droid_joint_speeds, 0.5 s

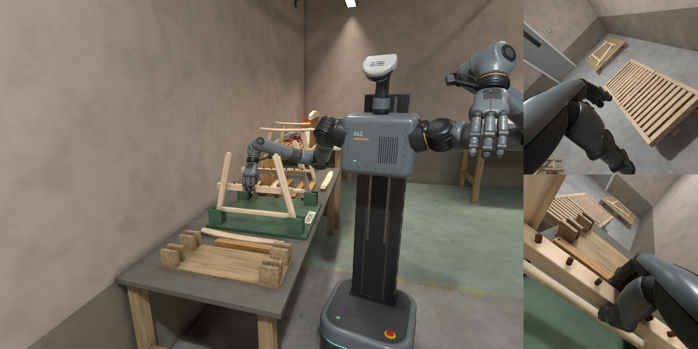R joints -46 19 68 119 88 -92 -54, 117 -581 200, 3 4 -100, 98 20 3, 21, tips 17 25 123, 25 62 125, 6 62 124, -14 62 121. L joints 52 82 -11 119 81 -97 45, 530 295 549, 0 0 -100, -100 0 0, 96, tips 17 13 122, 29 -106 123, 6 -107 125, -18 -107 121. Torso joints 594. Base. Camera 1399 211 703, -83 -48 -27, -49 87 -4

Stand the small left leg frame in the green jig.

[0.00, 0.00, 0.00, 0.01, 0.00, 0.00, 0.00, 0.60, 0.000, -0.021, 0.001, 0.002, 0.025, 0.000, 0.000, 0.023, 0.000, -0.002, 0.025, 0.000, -0.01, 0.00, 0.01, 0.00, 0.00, 0.00, 0.00, 0.00, 0.000, 0.000, 0.000, 0.000, 0.000, 0.000, 0.000, 0.000, 0.000, 0.000, 0.000, 0.000, 0.000, 0.000, 0.000, 0.000]
